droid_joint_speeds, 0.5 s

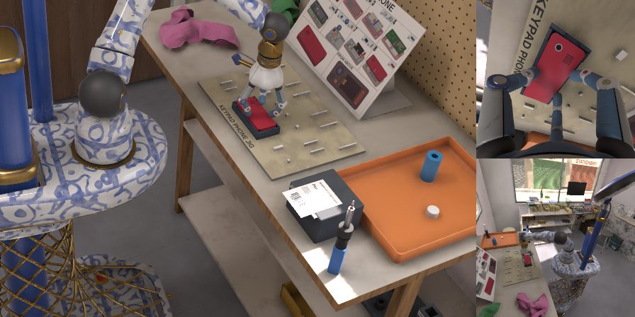R joints 125 -44 102 110 48 68 -49, 474 -5 49, -1 1 -100, 99 13 -1, 52, tips 0 -37 146, 26 19 145, -26 19 145. Torso joints 547. Base. Camera -265 -1440 1351, 32 66 -68, 93 -35 10

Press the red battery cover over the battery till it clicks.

[0.00, 0.00, 0.00, 0.00, 0.00, 0.00, 0.00, 0.50, 0.000, -0.023, 0.002, 0.022, 0.010, 0.002, -0.021, 0.010, 0.002, 0.000, 0.000, 0.000, 0.000]
